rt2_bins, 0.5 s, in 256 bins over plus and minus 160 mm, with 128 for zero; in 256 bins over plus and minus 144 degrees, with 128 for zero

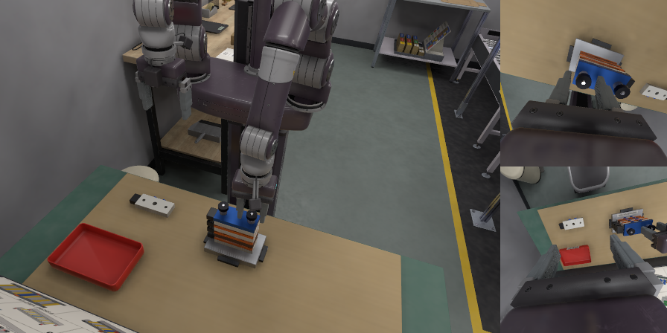R 348 -101 363, 0 0 -100, 0 100 0, 94. L 423 153 166, 1 0 -100, 12 -99 0, 46. Base. Camera 926 283 784, -72 -21 -66, -32 94 6

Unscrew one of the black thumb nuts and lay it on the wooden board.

0 128 128 128 128 128 128 0 128 128 128 128 128 128 255 128 128 128
